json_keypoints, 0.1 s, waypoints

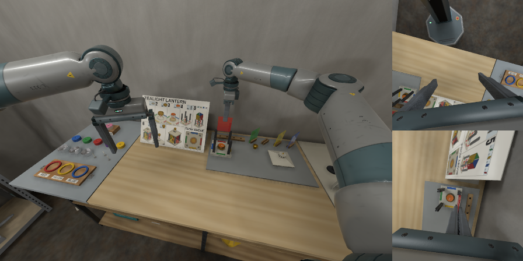R 714 -304 204, 0 0 -100, 92 -39 0, 2. L 510 115 281, 0 0 -100, 0 100 0, 128. Base. Camera 141 -19 612, 77 -16 -62, -21 -98 0
{"right": {"points": [714.1, -303.5, 323.6, 703.9, -299.5, 203.7, 723.8, -307.9, 203.6]}, "left": {"points": [510.1, 115.2, 401.4, 509.7, 189.4, 281.5, 509.9, 41.4, 281.3]}, "base": [0.0, 0.0, 0.000]}

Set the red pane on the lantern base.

{"right": {"points": [714.2, -303.5, 308.6, 704.6, -299.8, 188.7, 723.0, -307.6, 188.6]}, "left": {"points": [510.0, 115.2, 401.5, 509.7, 189.4, 281.6, 509.9, 41.4, 281.4]}, "base": [0.0, 0.1, 0.000]}
